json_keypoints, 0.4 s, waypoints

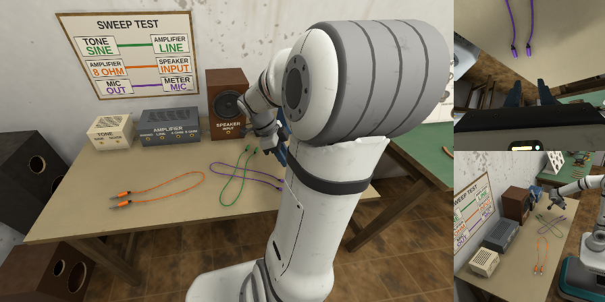R 382 -158 942, -33 -49 -81, 83 -56 1, 31. Base. Camera 4 131 1384, 71 -17 -68, -23 -97 0
{"arm": {"points": [421.2, -99.2, 1038.8, 360.7, -143.7, 941.8, 403.1, -172.5, 942.1]}, "base": [0.0, 0.0, 0.000]}

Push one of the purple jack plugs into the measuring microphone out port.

{"arm": {"points": [419.4, -104.7, 966.9, 359.3, -149.8, 869.8, 401.9, -178.2, 870.1]}, "base": [0.2, 0.0, 0.000]}
